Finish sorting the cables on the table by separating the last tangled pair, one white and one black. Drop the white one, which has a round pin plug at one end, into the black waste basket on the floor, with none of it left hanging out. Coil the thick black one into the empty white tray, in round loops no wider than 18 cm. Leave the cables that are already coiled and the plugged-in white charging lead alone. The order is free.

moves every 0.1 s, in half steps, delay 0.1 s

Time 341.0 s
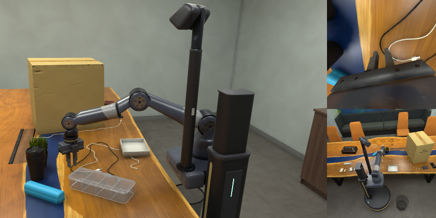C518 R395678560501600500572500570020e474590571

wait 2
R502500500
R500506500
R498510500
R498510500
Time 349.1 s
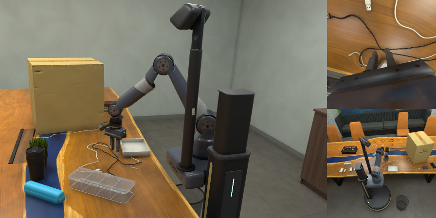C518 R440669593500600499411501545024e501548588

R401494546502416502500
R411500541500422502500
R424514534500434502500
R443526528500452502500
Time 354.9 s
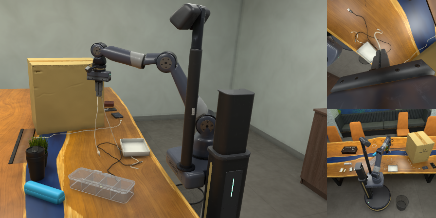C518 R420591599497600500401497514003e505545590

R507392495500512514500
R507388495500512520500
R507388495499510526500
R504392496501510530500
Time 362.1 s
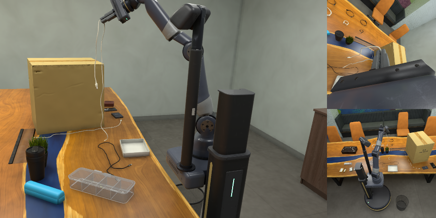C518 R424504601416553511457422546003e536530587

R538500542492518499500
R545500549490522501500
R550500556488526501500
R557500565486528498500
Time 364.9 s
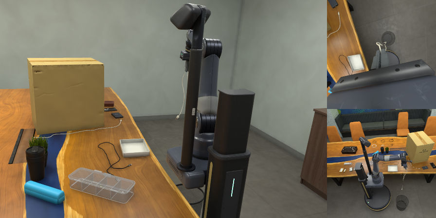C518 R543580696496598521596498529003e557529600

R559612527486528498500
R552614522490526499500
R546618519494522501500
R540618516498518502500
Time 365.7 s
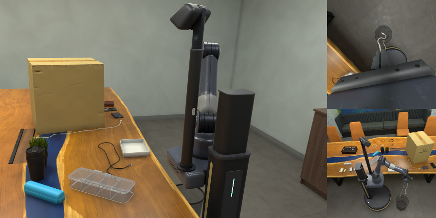C518 R561632704501599514600499500003e560535621

R510628503510506501500
R506634503510502499500
R502636500510500499500
R500632500510500499500
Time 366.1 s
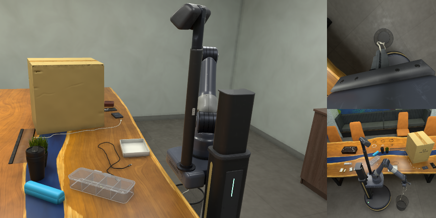C518 R562661705501598521600500497003e561542634

R500636500510500499500
R500636500508500501500
R500638500508500501500
R500634500
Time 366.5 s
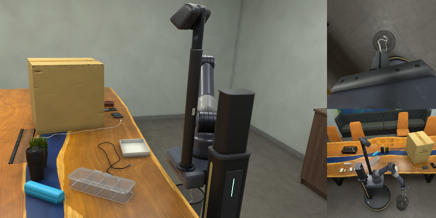C518 R562687705501597526600500497003e561553648

R500630500506500499500
R500618500
R500610498
R500584500
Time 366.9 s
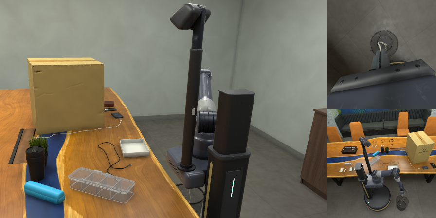C518 R562715705501596529600499497003e561574664

R500562500502500500500
R500552500
R502558498
R502564498
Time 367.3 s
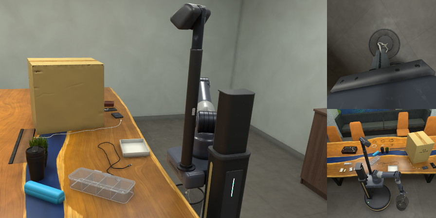C518 R562730705500596529600500498003e561589670

R500566498
R500556500
R500546500
R500538498
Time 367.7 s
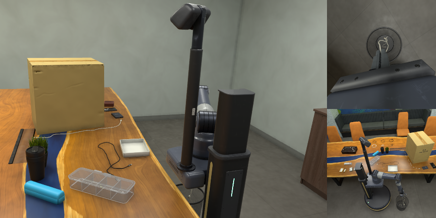C518 R562744705501596529600500497003e561604674

R500528498
R500518500
R500510500
hold
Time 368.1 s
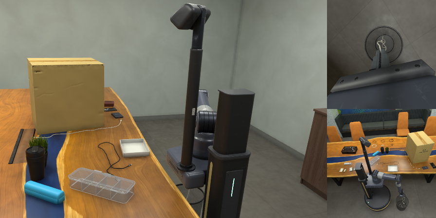C518 R562749705501596530600500497003e561609675

R500500498
hold
hold
hold
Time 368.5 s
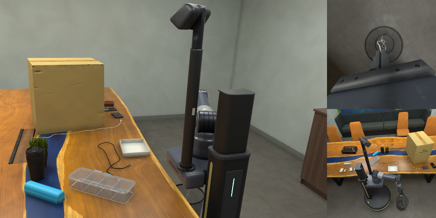C518 R562749705501596530600500497003e561609675

hold
R498498498
hold
hold
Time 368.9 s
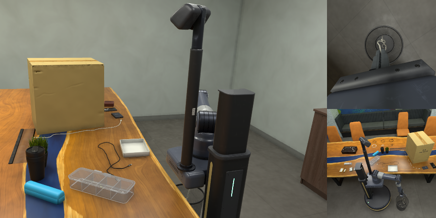C518 R562749705501596530600500497003e561609675

hold
R500498500500500500537
hold
hold
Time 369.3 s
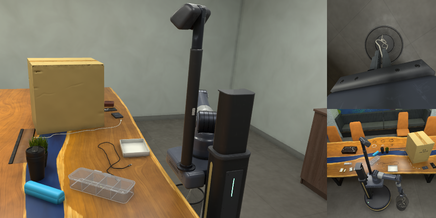C518 R562749705501596529600500497013e561609675

R500498498
hold
hold
R500498500500500500540
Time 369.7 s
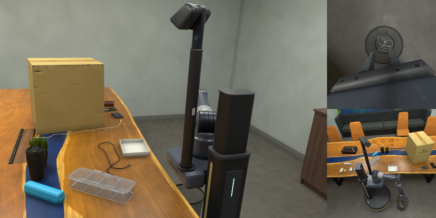C518 R562749705501596529600500497040e561609675

R500490498498502500540
R501474494498506502540
R501466492496508502540
R501468494496508502540
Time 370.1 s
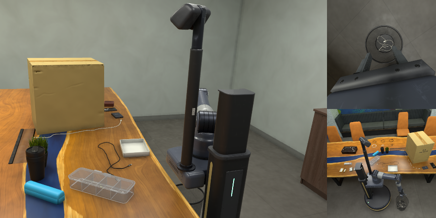C518 R562745704501596528600501494070e561605674

R498478496498506502540
R498488496
hold
hold
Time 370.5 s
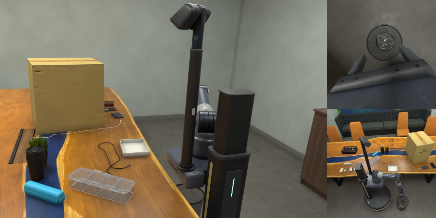C518 R562742703501596527600501491106e561602674

hold
R500498500
hold
hold
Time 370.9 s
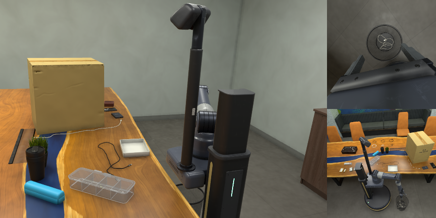C518 R562742703501596527600501491110e561602674

R498496498
R498486496492502503500
R499474492482504502500
R502448486478510502500
R502416480478518500500
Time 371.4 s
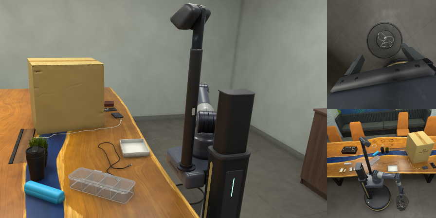C518 R561738702500598518599502489110e561595672

R501386476482524502500
R501366474488528503500
R501354472492530503500
R499354472492532503500
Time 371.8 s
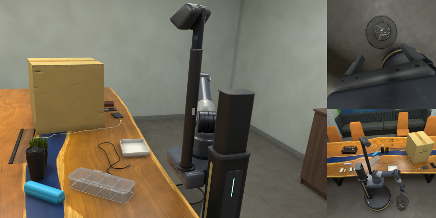C518 R562717698501600508596501473110e560578666

R491358469492532503500
R480366464494530503500
R461378455496526504500
R441392447496524502500
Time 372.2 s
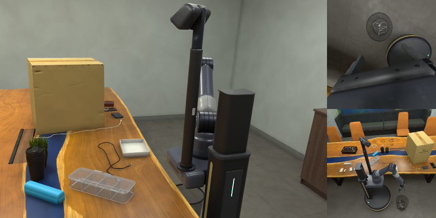C518 R560686692500600503588501452110e559553648

R422404439498520502500
R407410432498518502500
R399414427498516502500
R400416425500516502500
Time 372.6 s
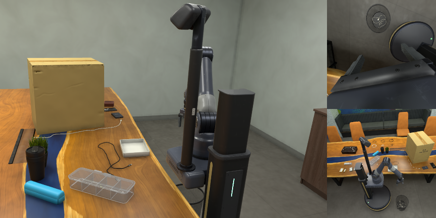C518 R541662677500600501578500437110e551536622

R401418427500514502500
R397416427498514502500
R397418427498512502500
R396422424498510502500
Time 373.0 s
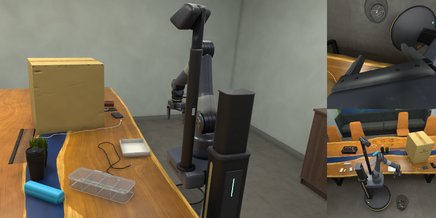C518 R523646664501600501571501430110e549530606

R394430420498508502500
R392442420500506502500
R386452415500506502500
R387464413498504502500
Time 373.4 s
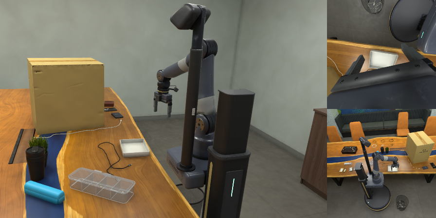C518 R500631647501600502566501425110e550528594

R383470409498506502500
R383472407498510502500
R383472407498512502500
R385472409498514502500
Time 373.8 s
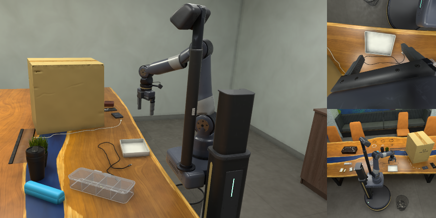C518 R476624628501600502562501421110e543529592

R383472409498516502500
R383472407498516502500
R393474414498516502500
R404478423498514502500
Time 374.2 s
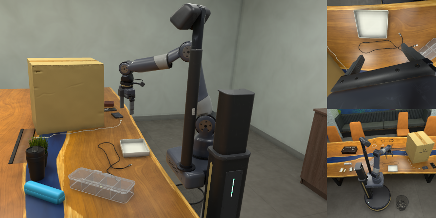C518 R448617607501600501551501414110e525534590

R428484442498510502500
R452488461500506502500
R474492479500504502500
hold
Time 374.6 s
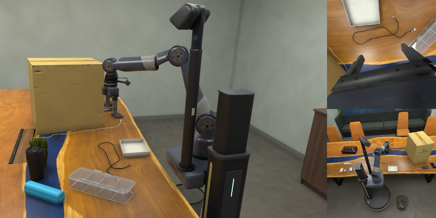C518 R435614596501600501545501411110e518537588

R500500498
hold
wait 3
R504498502
hold
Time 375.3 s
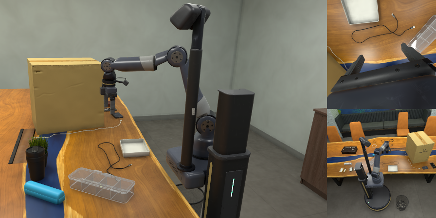C518 R434614595500600501544501410110e517538587

hold
R502500500
hold
R502502500500500500460
R507510495500500500460
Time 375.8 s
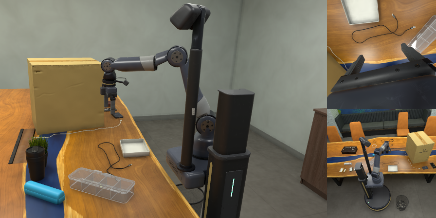C518 R434614595500600501544501410110e517538588

R511526489500502500460
R518546480500504502460
R523568470500504502460
R530586461498506500460
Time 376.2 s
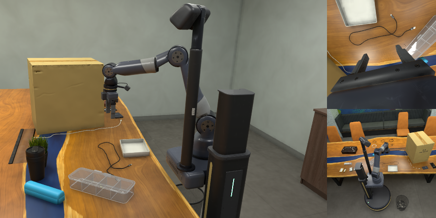C518 R437622592500600501542501409077e517537587

R535598456498508500460
R537606454500508500460
R537606454500508502500
R535604456498508502500
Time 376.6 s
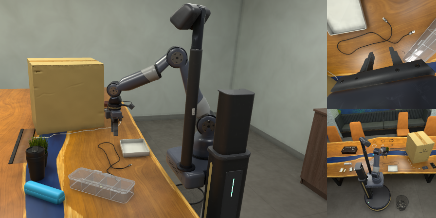C518 R445647581500600501537501407037e514539583

R535604456498506500500
R530600463500506500500
R523592472
R516580482500504502500
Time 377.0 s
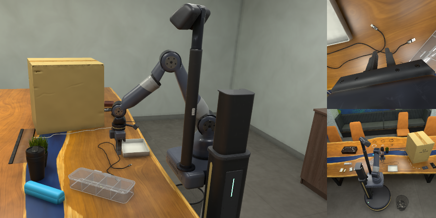C518 R451669573500600500533500406024e506545578

R509562489
R504542496498500500500
R502526500
hold
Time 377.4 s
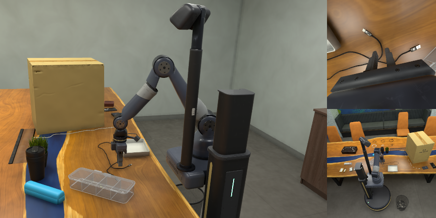C518 R452679572500600500532500405024e499550577

hold
R502498500
hold
R502500500
R500504500
R500510500
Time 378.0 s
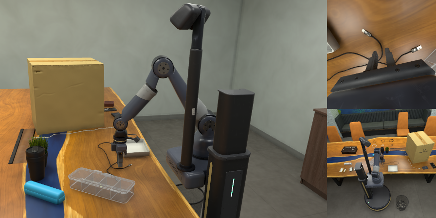C518 R452680572500600500532500405024e499550577

R500518500
R502522500502500500500
R502518500
R502512500
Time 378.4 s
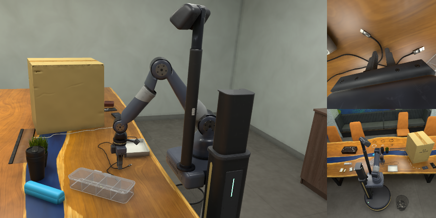C518 R452684571500600500532500405024e496553576

hold
hold
R502502500500500500476
hold
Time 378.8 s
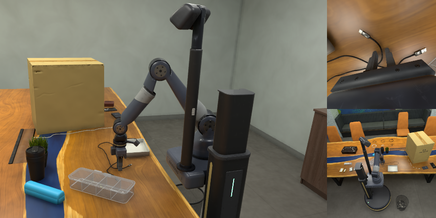C518 R452684571500600500532500405024e496553576

hold
hold
hold
hold
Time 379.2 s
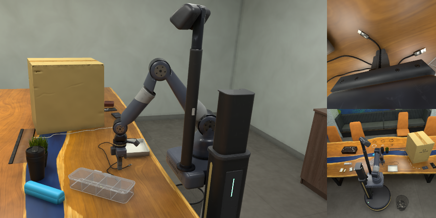C518 R452684571500600500532500405003e496553576

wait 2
R501492510500498500500
R502482520500492500500
R502464534500484500500
R501448548500476500500
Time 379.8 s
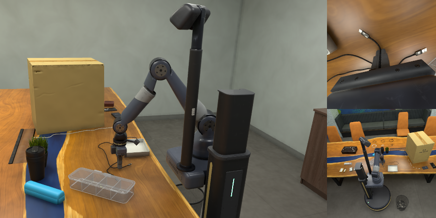C518 R452683573500600500535500406003e497552578

R499440566500466500500
R495440582500456500500
R492446592500450500500
R487452597502442500500
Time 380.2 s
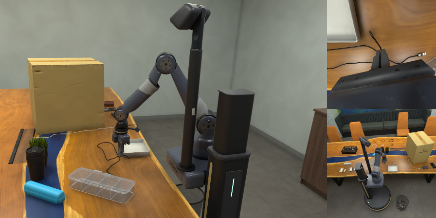C518 R451670589500600500560500420003e506545588

R483460599502434500500
R479468598502426500500
R475474598500420500500
R474482592500418500500
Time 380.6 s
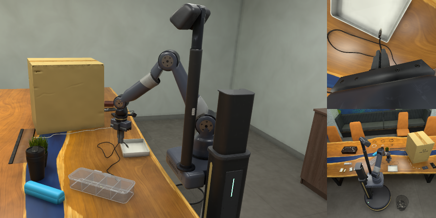C518 R447662608500600500588500453003e507544595

R473488584502416500500
R471496577502412500500
R470506571502414502500
R466514569500412502500
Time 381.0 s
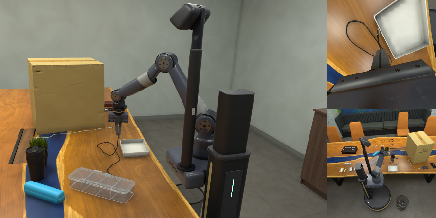C518 R440660628501600500597500522003e503550606

R465522561500414500500
R462532556502412500500
R458540550502412502500
R457546546502414502500
